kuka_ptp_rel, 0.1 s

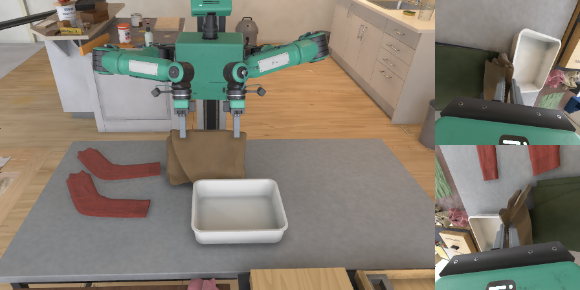R joints 108 23 -94 85 -93 82 -31, 702 -64 215, 37 3 -93, -93 -7 -37, 7. L joints 118 27 -109 91 95 -76 -24, 687 121 212, 37 3 -93, 93 7 37, 11. Torso joints 507. Base. Camera 1677 80 815, -83 -2 -55, -3 100 1

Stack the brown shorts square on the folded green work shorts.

R: PTP_REL {A1 -0.27, A2 0.69, A3 -0.38, A4 2.03, A5 -1.03, A6 -0.61, A7 1.47}
R: GRIP(4.2)
L: PTP_REL {A1 -0.06, A2 0.41, A3 -0.45, A4 1.87, A5 -1.20, A6 0.70, A7 1.67}
L: GRIP(7.0)
